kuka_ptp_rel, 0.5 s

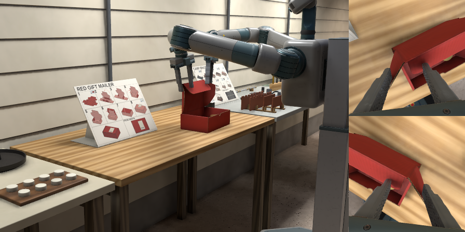R joints 107 32 -101 91 -67 80 -142, 638 -126 227, -6 19 -98, 31 -93 -20, 65. L joints 107 31 -101 92 -67 79 -138, 633 116 227, -5 -19 -98, -27 -94 20, 64. Torso joints 691. Base. Camera -546 1949 534, 55 -81 -21, -83 -57 0

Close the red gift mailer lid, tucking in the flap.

R: PTP_REL {A1 -6.86, A2 7.69, A3 5.69, A4 2.67, A5 8.70, A6 -7.39, A7 -7.02}
R: GRIP(35.6)
L: PTP_REL {A1 -7.73, A2 7.74, A3 6.80, A4 2.78, A5 7.72, A6 -7.36, A7 -6.93}
L: GRIP(35.9)
